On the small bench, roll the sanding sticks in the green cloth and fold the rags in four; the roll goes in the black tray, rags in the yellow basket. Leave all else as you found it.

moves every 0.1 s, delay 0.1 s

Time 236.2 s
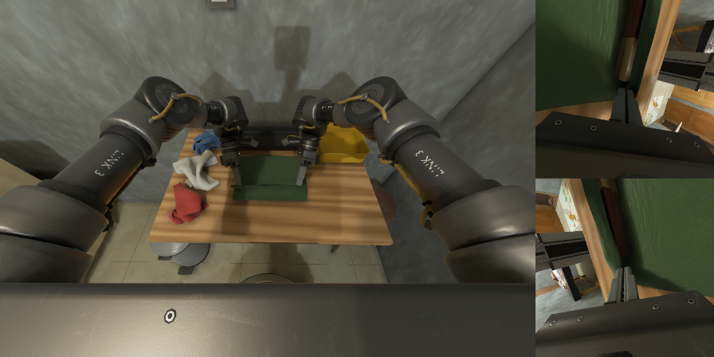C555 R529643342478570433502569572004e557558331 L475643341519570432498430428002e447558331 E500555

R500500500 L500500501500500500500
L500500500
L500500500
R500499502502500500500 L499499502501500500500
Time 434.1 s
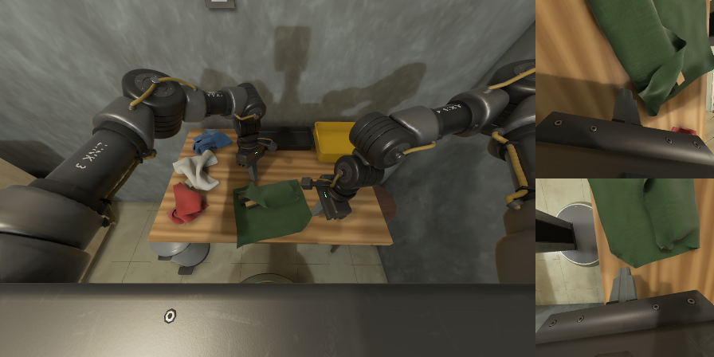C555 R537631309479598501485496599000e608545321 L487646349506594466448474419000e443554332 E500555

L490496481
L489496481
L489497481
L489498481
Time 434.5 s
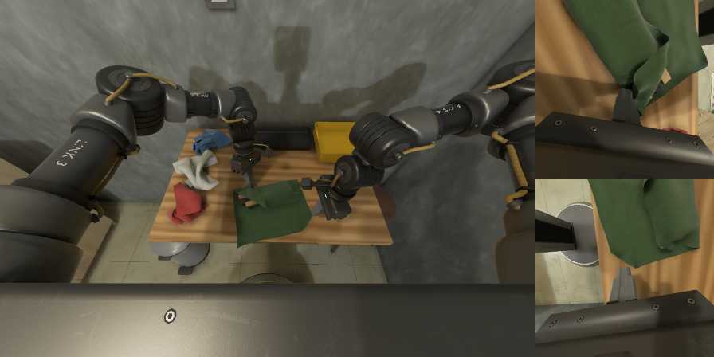C555 R537631309479598501485496599000e608545321 L484645342506594466448474418000e435553332 E500555

L489499481
L489500480
L489500480
L489500481
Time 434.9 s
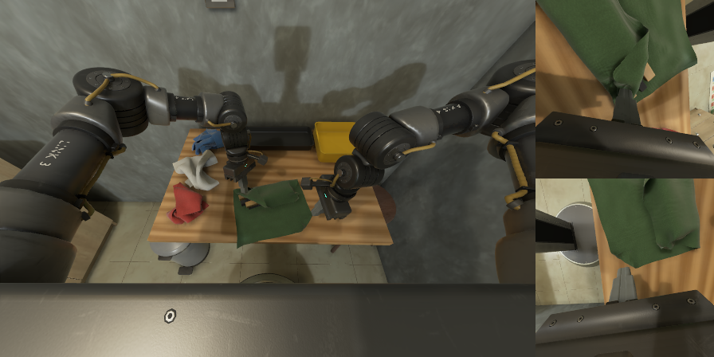C555 R537631309479598501485496599000e608545321 L479644335506594466448474418000e426553332 E500555

L489500481
L489501482501498500500
L490503482503495499500
L490505483505491499500
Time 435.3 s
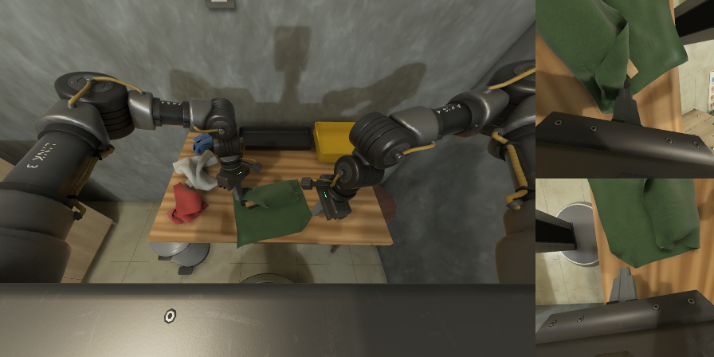C555 R537631309479598501485496599000e608545321 L475645328507594468449475417000e419554331 E500555

L490506484506489499500
L490506484506489499500
L491505484506491499500
L492503482
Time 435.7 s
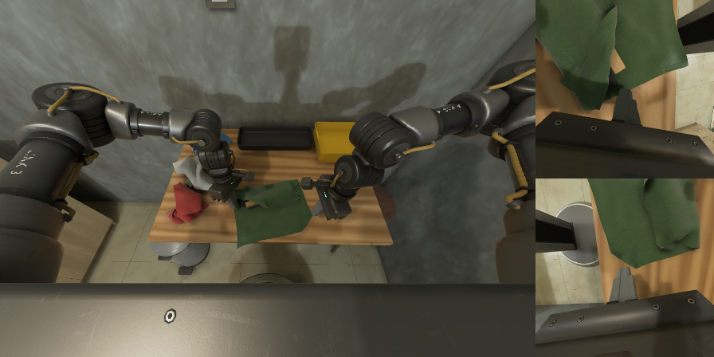C555 R537631309479598501485496599000e608545321 L471647321512596477461483409000e408557328 E500555

L492501481501498500500
L493498481
L493494482
L494488484e493490498
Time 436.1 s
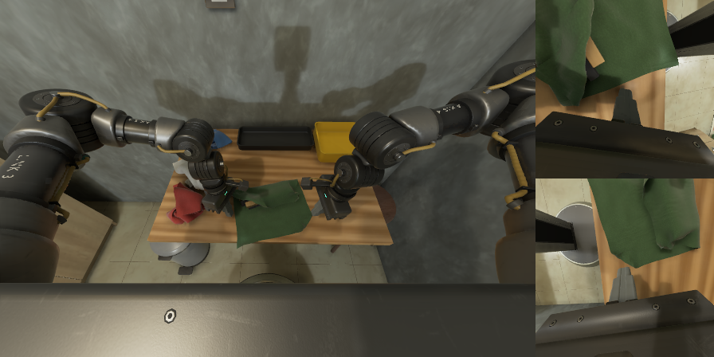C555 R537631309479598501485496599000e608545321 L468647314513597479464485408000e402559326 E500555

L495484488
L496483490
L497485492
L498489494
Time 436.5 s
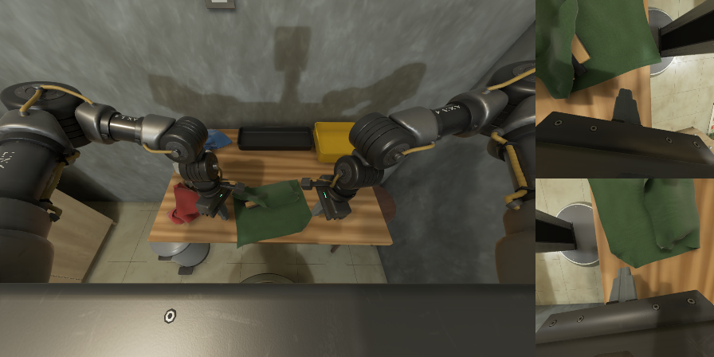C555 R537631309479598501485496599000e608546321 L466641309513597479464485408000e399554325 E500555

L499494496
L500497498
hold
hold
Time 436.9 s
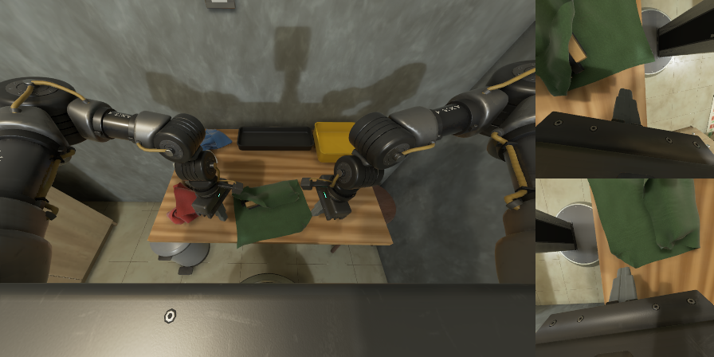C555 R537631309479598501485496599000e608545321 L465639308513597479464485408000e399553325 E500555

hold
L500499502501503499530
L501497504502506499500
L503494509503511499500
L505492512504514500500
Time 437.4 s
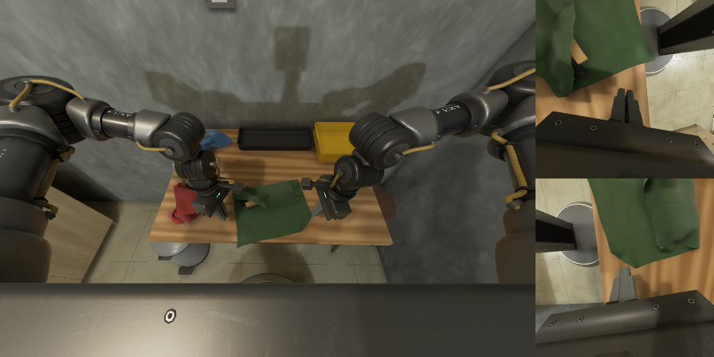C555 R537631309479598501485496599000e608546321 L466638309513597480459487410010e399553325 E500555

L506491514505517500500
L506491514505519499500
L506491514505520499500
L505491515505519499500
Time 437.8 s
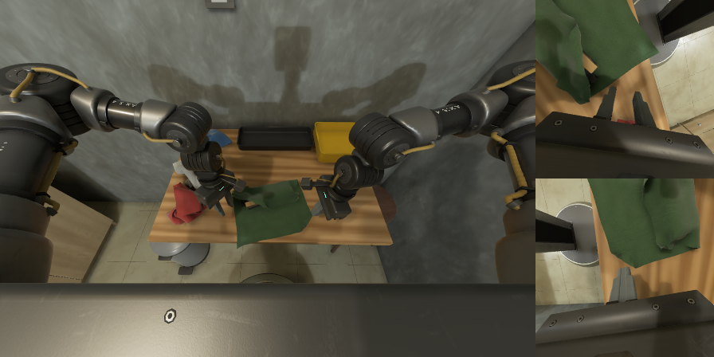C555 R537631309479598501485496599000e608545321 L468635314510598483439493421030e403548327 E500555

L506492515505519499500
L506493515505519499512e513487502
L507496515505519500500
L507497515505519500500
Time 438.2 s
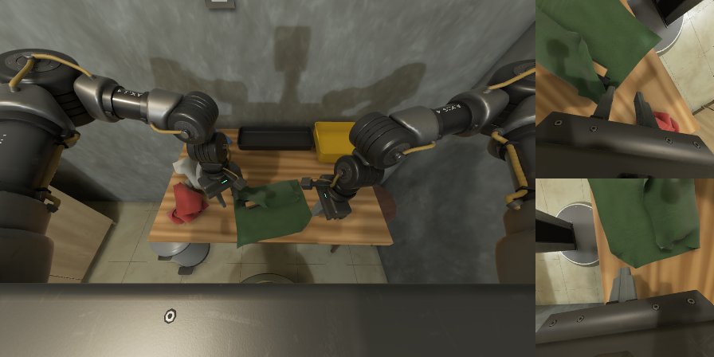C555 R537631309479598501485496599000e608545321 L470631320507599488420498440041e408543328 E500555

L508499515504520500500
L507502515504520500500
L508504515503519500500
L508505515503519500500
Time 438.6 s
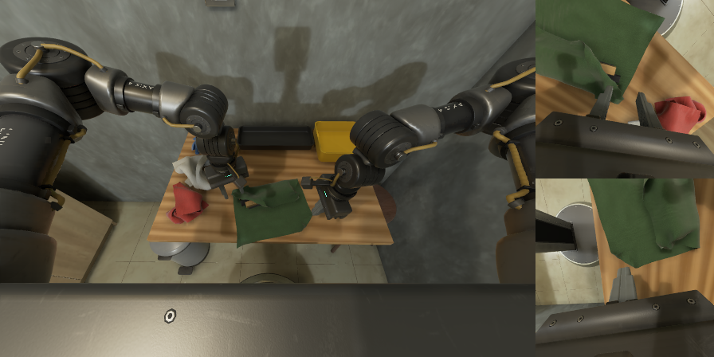C555 R537630309479598501485496599000e608545321 L473631326504600492407501464042e413541329 E500555

L509505515503519500500
L509505515504520501500
L509505515504520501500
L509505515504519501500
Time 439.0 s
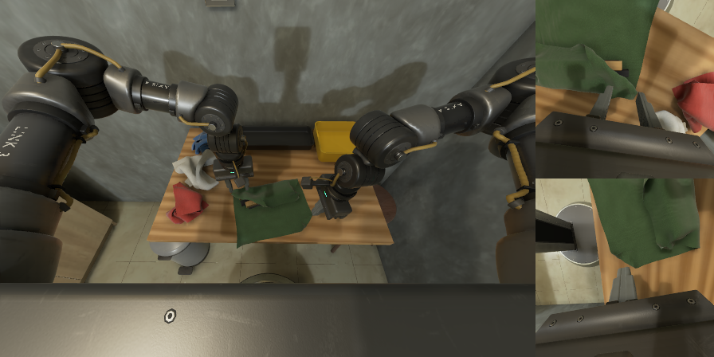C555 R537630309479598501485496599000e608545321 L477633332502600495400501490042e419541330 E500555

L509507516503519500500
L508511515503519500500
L506517512502515500500
L505521508502511500500e511510502
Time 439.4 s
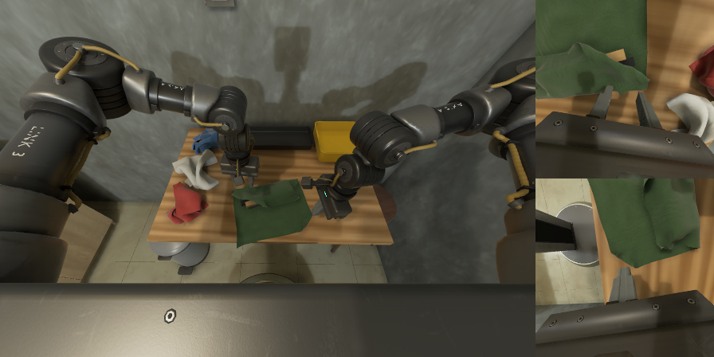C555 R537630309479598501485496599000e608545321 L480637339500600499402500518042e426543332 E500555

L503520504
L501517501501502500500
L500512500
L500507500
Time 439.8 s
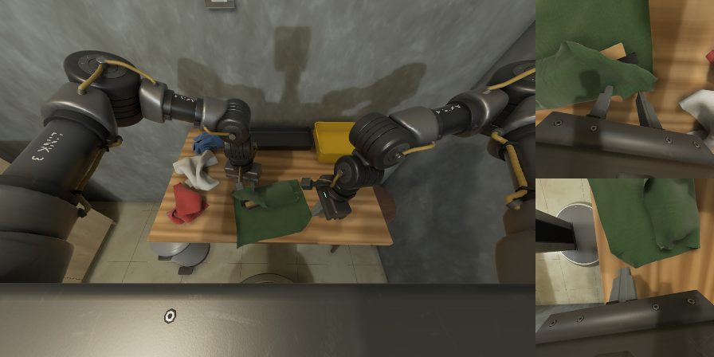C555 R537631309479598501485496599000e608545321 L481645340500600500403500523042e428547332 E500555

L500503500
hold
hold
L500500500500500500490
L500500500500500500490
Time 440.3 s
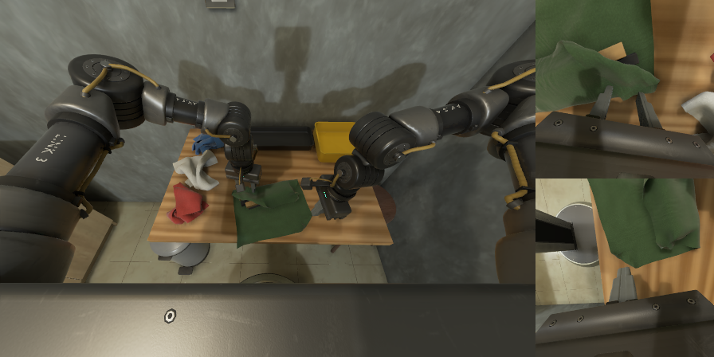C555 R537631309479598501485496599000e608545321 L481646340500600500403500523042e428548332 E500555

hold
hold
L500500500500500500493
hold
hold
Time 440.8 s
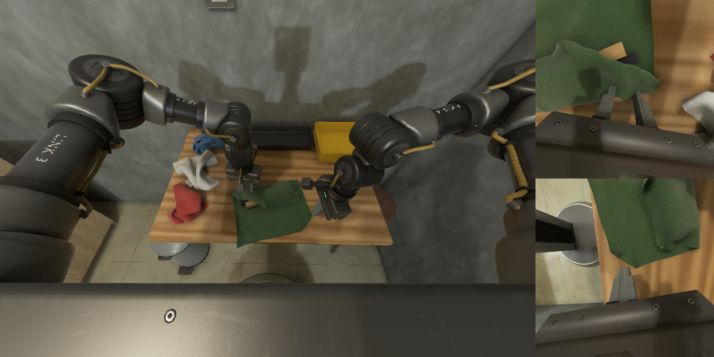C555 R537631309479598501485496599000e608545321 L481646340500600500403500523032e428548332 E500555

hold
L500499499500500500491
hold
hold
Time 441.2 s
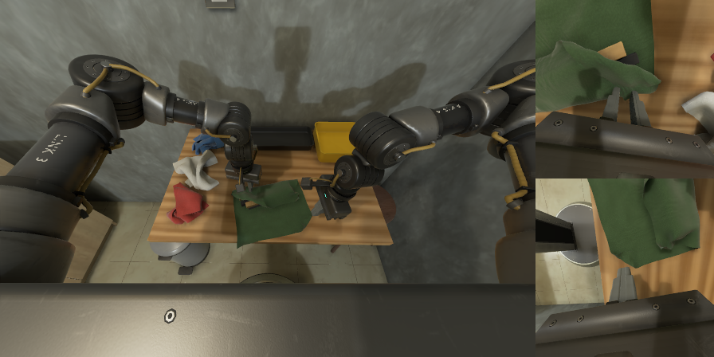C555 R537631309479598501485496599000e608545321 L481646340500600500403500523016e428548332 E500555

hold
L499500500500500500493
hold
L500500500
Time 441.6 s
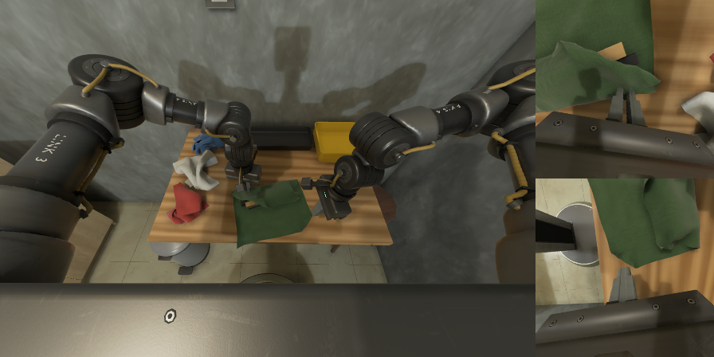C555 R537631309479598501485496599000e608545321 L481646340500600500403500523008e428548332 E500555

hold
L500500500500500500495
L500500500
hold
hold
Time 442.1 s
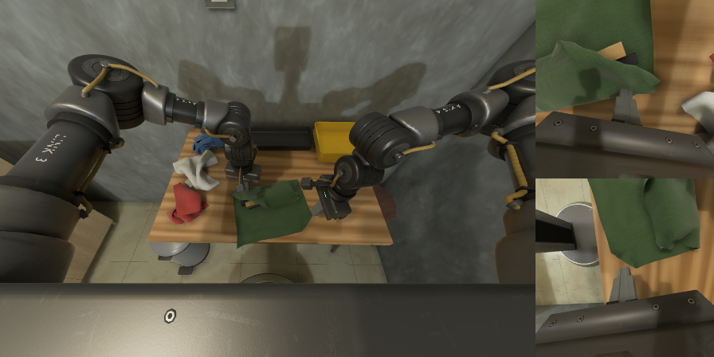C555 R537631309479598501485496599000e608545321 L481646340500600500403500523000e428548332 E500555

hold
hold
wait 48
L500499500499501499524
L500497500498503497500
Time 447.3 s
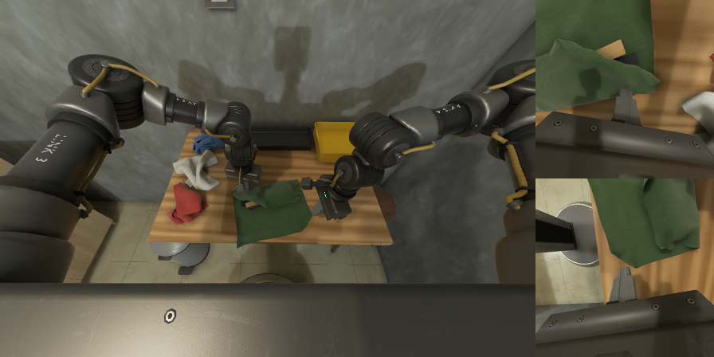C555 R537631309479598501485496599000e608545321 L481646340500600500403500523000e428548332 E500555

L499494501496506494500
L499492501495509492500
L499491501494511490500
L499492501493511490500
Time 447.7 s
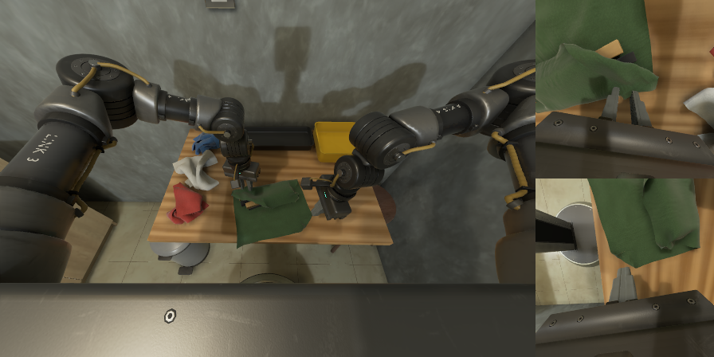C555 R537631309479598501485496599000e608545321 L481644340507600495405508530024e423548332 E500555

L498494502492511489500
L498496502492511489500
L497497502493512489500
L497498502493512490500
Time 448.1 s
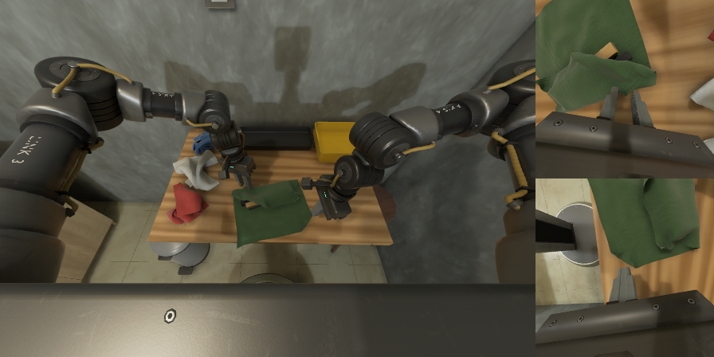C555 R537631309479598501485496599000e608545321 L480641341521596481414527544024e415549330 E500555

L496500503493511490500
L497501504493511490500
L496502504493511490500
L496502503493512490500
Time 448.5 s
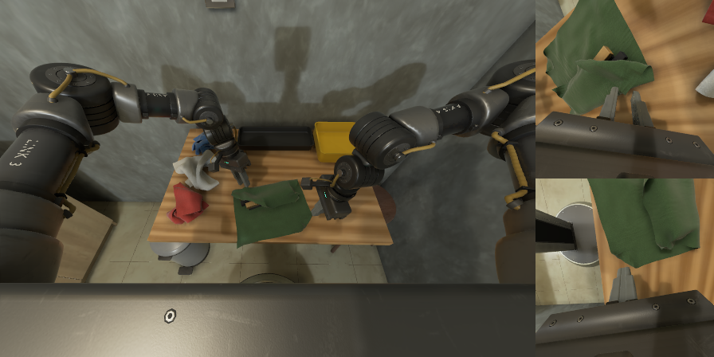C555 R537631309479598501485496599000e608545321 L479641342530590469427543553024e413551330 E500555

L495501503493512490500
L496501503493511490500
L495501503493511490500
L495502503493511490500
